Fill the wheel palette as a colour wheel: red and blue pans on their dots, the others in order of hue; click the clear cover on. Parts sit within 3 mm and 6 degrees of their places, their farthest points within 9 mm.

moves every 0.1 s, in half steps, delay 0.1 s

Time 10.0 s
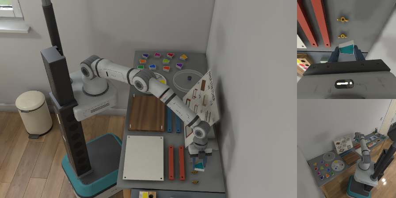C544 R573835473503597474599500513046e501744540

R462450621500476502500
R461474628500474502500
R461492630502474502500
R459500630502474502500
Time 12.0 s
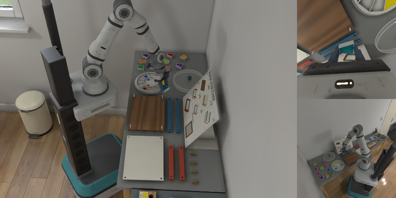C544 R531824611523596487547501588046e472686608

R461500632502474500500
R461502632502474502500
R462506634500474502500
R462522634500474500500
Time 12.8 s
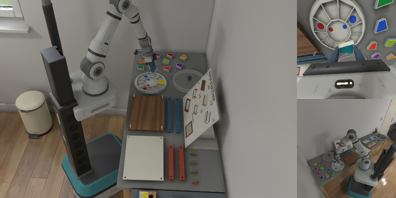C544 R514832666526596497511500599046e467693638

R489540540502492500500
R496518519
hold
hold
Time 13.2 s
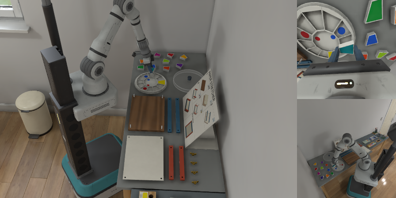C544 R511842676526596499504500600046e470700648

hold
hold
R500500500
R498508498500498500500
R495520495
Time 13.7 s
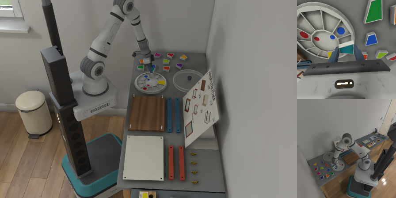C544 R511842676526596499504500600046e470700648

R497528492500498500500
R500530496
R500526500
R500518500
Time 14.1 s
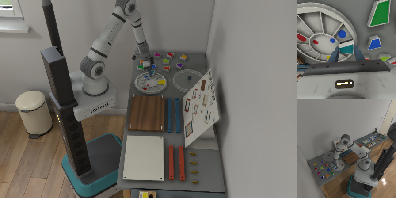C544 R510848675526597500503500600046e473703650

R500512500
R500506500
R500504500
hold
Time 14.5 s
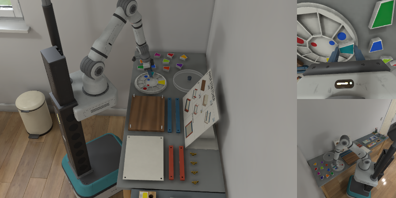C544 R510851675526597500503500600046e474706652

hold
R500500500500500500516
hold
hold
hold
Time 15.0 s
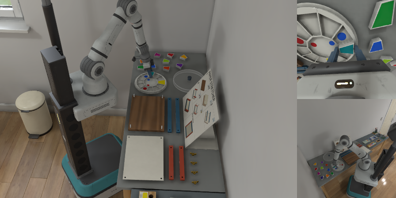C544 R510851675526597500503500600054e474706652

R500498500
R500484498
R500470500498498500500
R501460510498494502500
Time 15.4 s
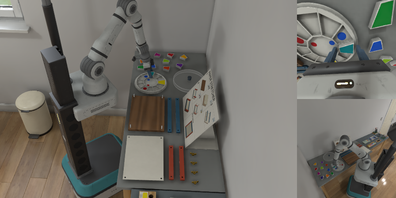C544 R510850675526597500503500600062e474705651

R503458526500486504500
R508464547501474506500
R510476565499462508500
R514488583497454510500
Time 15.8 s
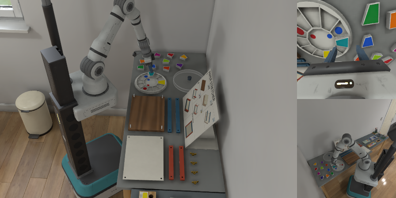C544 R511841681524597502492500600062e470700649

R515496593497448510500
R516500599495442511500
R519500608493436513500
R520502616493430513500
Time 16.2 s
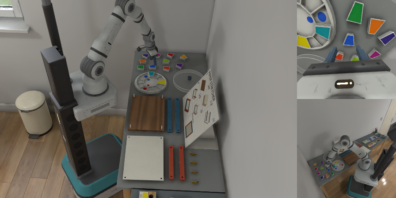C544 R515840700515599506456501590062e472706654

R522506618491430511500
R521514610491434507500
R519524594491442505500
R517526573493454505500
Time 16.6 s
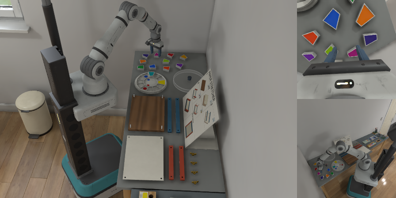C544 R520841725503600504418501557062e476722666

R510520549496470502500
R505512528500484500500
R503504512500494500500
hold
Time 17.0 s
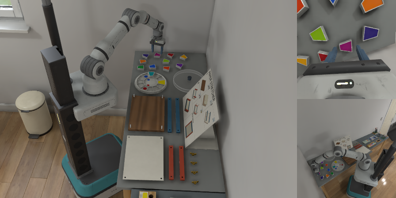C544 R522846737500600500406500534062e478735673

hold
hold
hold
R504510500
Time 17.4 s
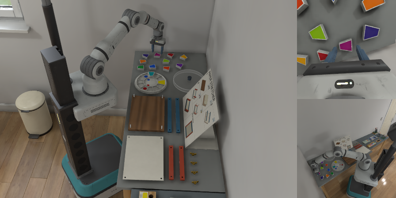C544 R522846737500600500406500534062e478736673

R506522499
R504528500502498500500
R502526500
R500518498
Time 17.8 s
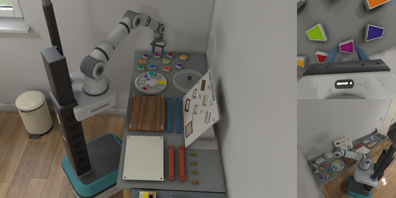C544 R523851737500600500406500533062e479739674

R500512500
hold
hold
hold
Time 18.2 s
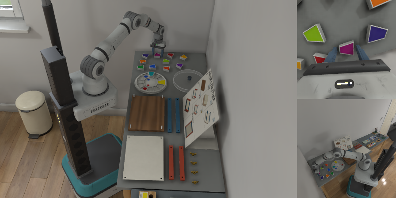C544 R523853737500600500406500533062e479741674

R500500498500500500479
hold
hold
hold
hold
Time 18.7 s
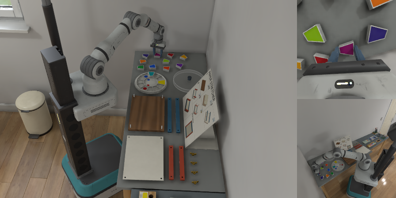C544 R523853737500600500406500533046e479741674

hold
R500488500500500498492
R500466500
R497446494
R494436483500496502500
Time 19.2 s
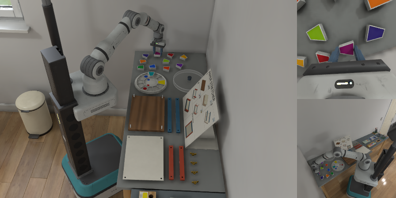C544 R523849737501600500406501533046e479738674

R487442461498490502500
R478454438498484500500
R470472415500478500500
R463488394500472500500
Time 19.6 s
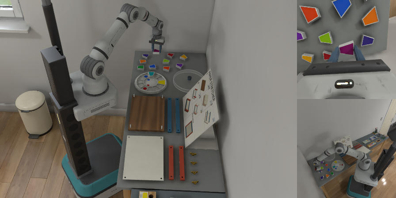C544 R520838727501600500403500524046e476725668

R462498382500468500500
R459500378498468500500
R457500376498468500500
R459500376498468500500
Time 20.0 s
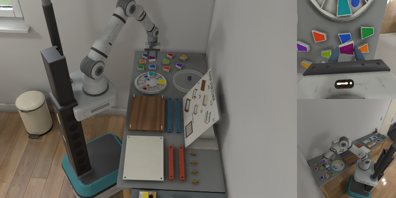C544 R511837701501600501400500501046e473708656

R459500378498468500500
R459500378498468500500
R459504378498468500500
R459510378500470500500
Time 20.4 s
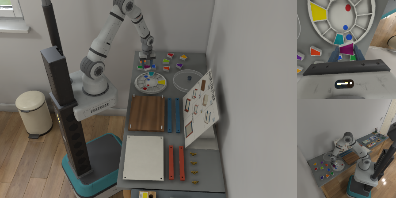C544 R502837674500600501403501477046e470697644

R463520390500472500500
R468532405498474500500
R475534428498480500500
R484526454498488500500
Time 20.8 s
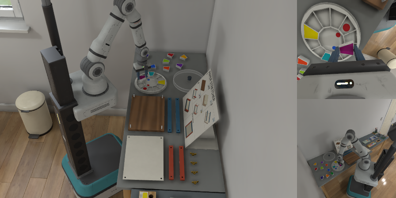C544 R494842652500600501410500457046e472694635

R491512475500494500500
R497504490500498500500
hold
hold
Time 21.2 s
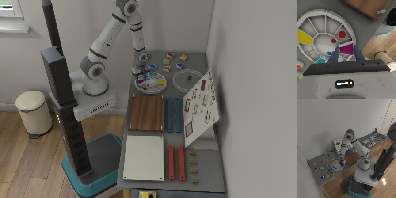C544 R493845647500600501411500453046e475695634

hold
R502506500
R504512500500498500500
R504514500
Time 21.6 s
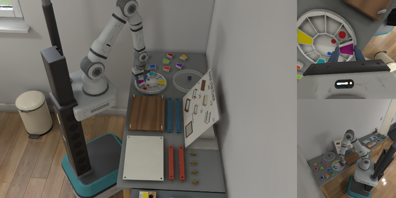C544 R493846647500600500412500453046e476696634

R502516500
R500516500
R500514502
R500510500
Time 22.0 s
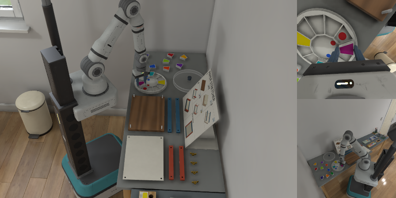C544 R493849647500600500412500453046e479699636

R500508500
hold
hold
hold
R500500500500500500516
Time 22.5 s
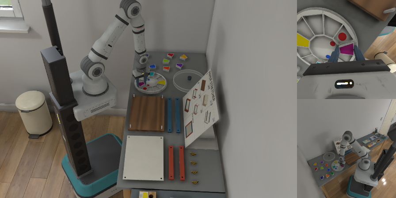C544 R493851647500600500412500453046e480700637

hold
hold
hold
hold
hold
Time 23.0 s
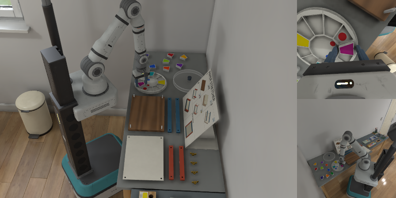C544 R493851647500600500412500453062e480700637

R500492500
R500476500
R504464503500502500500
R512456513500506500500
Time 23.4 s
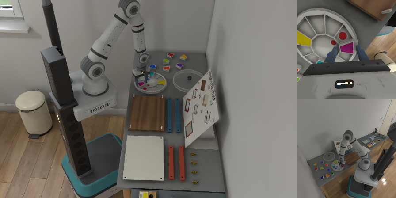C544 R493847647500600500412500453062e478698636

R526458529500512500500
R544468547500518500500
R562482565500526500500
R576494581500534500500
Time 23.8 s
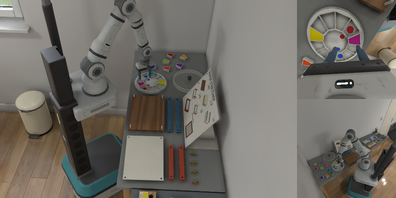C544 R501840655500600500407500463062e473694634

R585498590500536500500
R588498592500536500500
R588502592500538500500
R586510592502538500500
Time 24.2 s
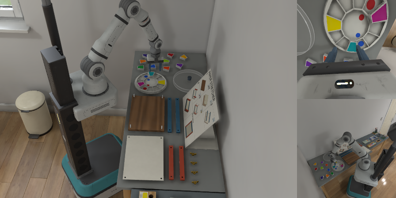C544 R519839674500600500401500489062e478701641

R579520585502534500500
R569530572500528500500
R553532556500522500500
R535526536502514498500
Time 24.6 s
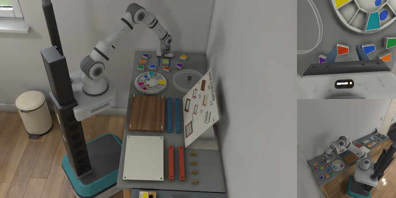C544 R536844692499600499401499514062e487715650

R516514518502508498500
R505504505
hold
hold
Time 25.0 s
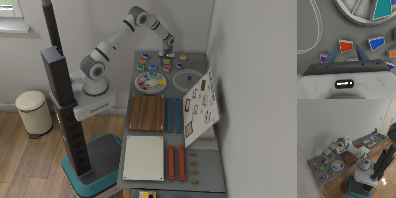C544 R539847695500600500402500519062e490722653

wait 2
R500508500
R500518500
R500522502
R500522502
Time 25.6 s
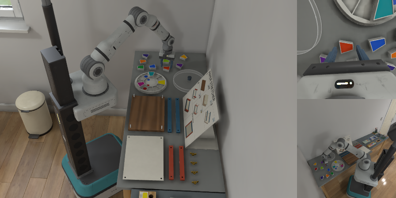C544 R539849695500600500402500519062e490723653

R500516500
R500510498
R500504498
hold
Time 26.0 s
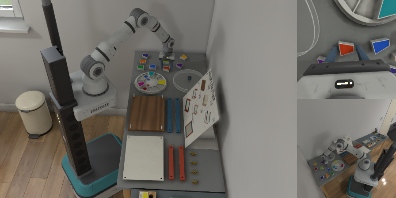C544 R539853696500600500402500519062e491725654

hold
R500500500500500500479
hold
hold
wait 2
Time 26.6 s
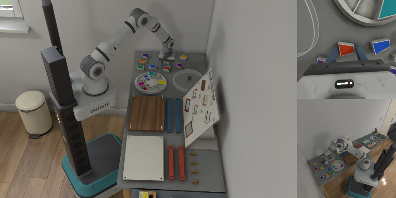C544 R539853695500600500402500519052e491725654

hold
R500496500
R500476500500500500492
R498456498
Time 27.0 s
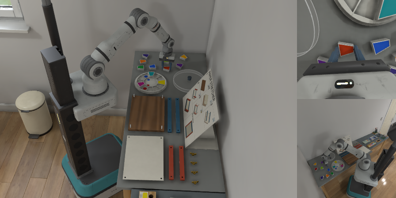C544 R539853695500600500402500519046e491725654

R493440489500506500500
R487436475500516500500
R476446453500532500500
R466462432500548500500
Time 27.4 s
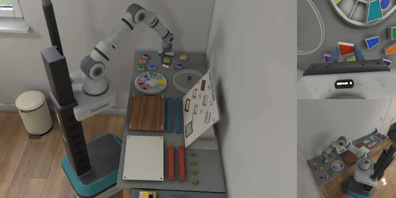C544 R537840692500600500404500527046e487716650

R455480411500562500500
R447494396500572502500
R444500388500576502500
R444502386498578500500
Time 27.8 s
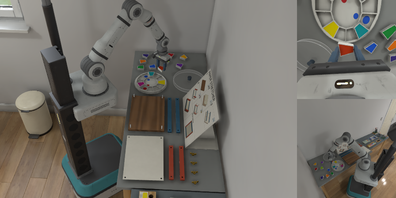C544 R527837672500600501428500569046e482704640

R442508388498578500500
R443514392500576502500
R452526405500566502500
R460534422498554500500
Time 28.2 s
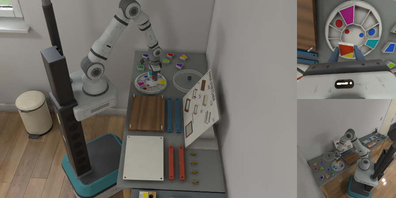C544 R514839648500600501478499597046e479696629

R473530447498538500500
R484520468500524500500
R492508485
R498502496
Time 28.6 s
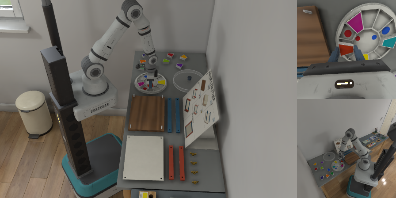C544 R509845637500600500503500600046e483697625

hold
R500500500
hold
R498506500
R498512500500502500500
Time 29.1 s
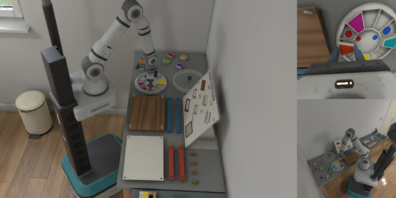C544 R509845637500600500503500600046e483697625

R498516500
R500518502
R500518502
R500516500
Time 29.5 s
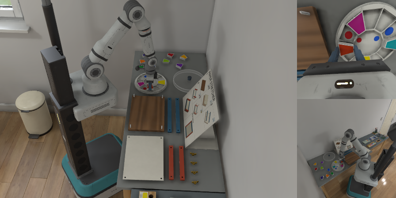C544 R509848637500600500504500600046e486699626

R500510500
R500508500
hold
hold
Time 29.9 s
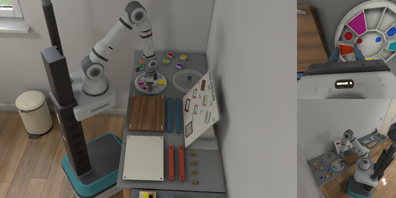C544 R509851637500600500504500600046e488702627

R500500498500500500516
hold
hold
hold
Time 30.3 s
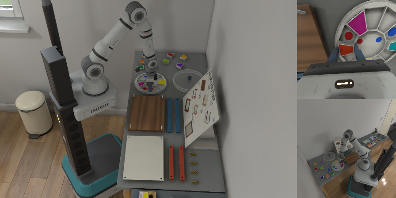C544 R509851637500600500504500600053e488702627

R500498500
R500484500
R500470502
R505458509500496500500
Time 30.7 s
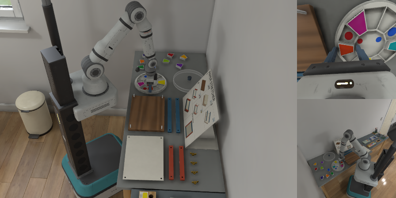C544 R509850637500600500504500600062e487701627

R515456520500490500500
R531464539500480500500
R545476555500472500500
R559486573500464500500
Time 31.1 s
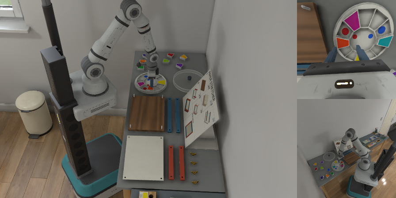C544 R512841642500600500496500600062e481696626

R569494586500456500500
R573500592500454500500
R575500592500454500500
R575500590500454500500
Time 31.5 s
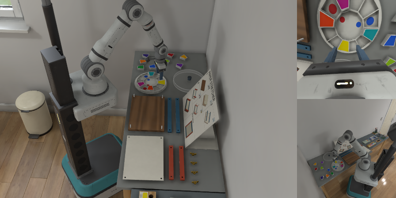C544 R527840659500600500465500594062e484702634

R573500592502454500500
R573500592502454500500
R575500592500454498500
R575504590500454498500
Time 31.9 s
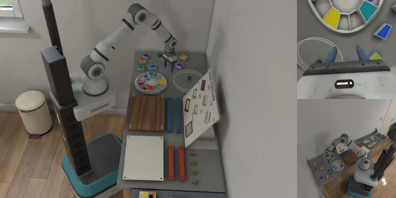C544 R543840679499600500435500576062e490713643

R571512588502456500500
R564524579502460500500
R552534564502468498500
R536530544502478498500
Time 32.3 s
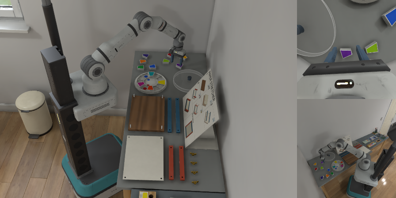C544 R558843698499600499414500551062e497731652

R523518525502486498500
R511506511
R502502504
hold
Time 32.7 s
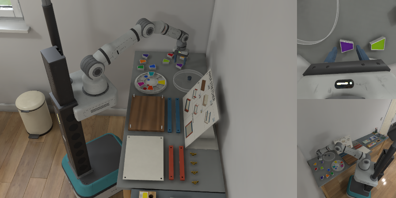C544 R564847705500600500408500540062e500742655

R500500500500500500500
hold
hold
R498508500
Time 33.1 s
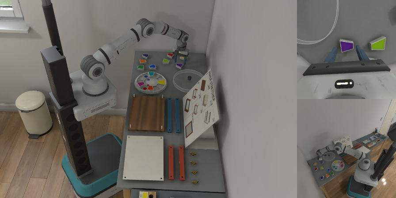C544 R564847705500600500408500540062e500743655

R496518500
R498524500
R500522500
R500516500
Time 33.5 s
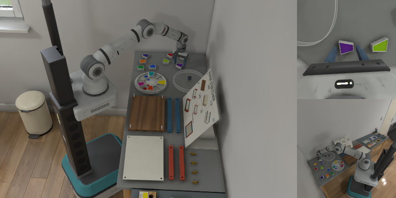C544 R564851705500600500408500540062e500744656

R500510500
hold
hold
hold
R498500498500502500479
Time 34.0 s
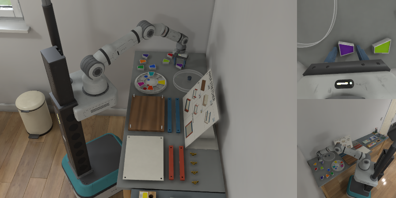C544 R564853705500600500408500540062e501746656

hold
R500500500500500500500
hold
hold
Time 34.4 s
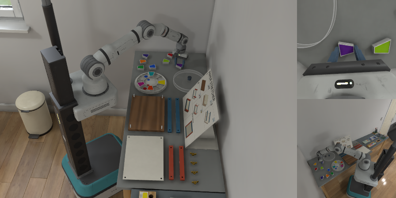C544 R564853705500600500409500541046e501746656

hold
R500488500
R500466500500500500492
R496446497500504500500
R487436492500512500500
